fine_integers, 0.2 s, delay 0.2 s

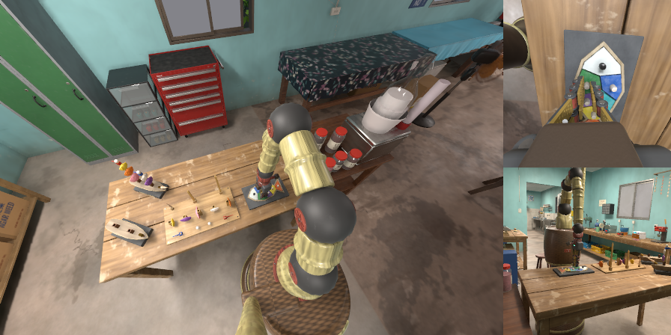R 466 7 51, 0 0 -100, 97 25 0, 11. Base. Camera 48 176 1025, 54 -13 -83, -23 -97 0
46581,745,5107,-19209,-24844,37,1147,0,0,0

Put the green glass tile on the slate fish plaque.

46561,776,4825,-19233,-24849,-13,2164,-3,0,1
